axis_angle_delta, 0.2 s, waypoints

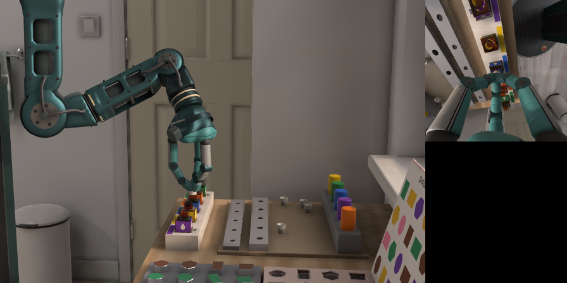R 344 23 88, 1 0 -100, -71 71 -1, 0, tips 0 -7 152, 5 3 152, -6 4 151. Base. Camera 471 -1232 422, -7 98 -19, 100 7 0

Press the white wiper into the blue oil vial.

position: -0.2 0.0 -1.4; rotation: -0.07 1.00 0.04 0.7; gripper: 0.3; thumb: 0.0 1.3 -0.7; index: -1.5 -0.9 -1.0; middle: 1.6 -0.9 -1.0
base: 0.0 0.0 0.0
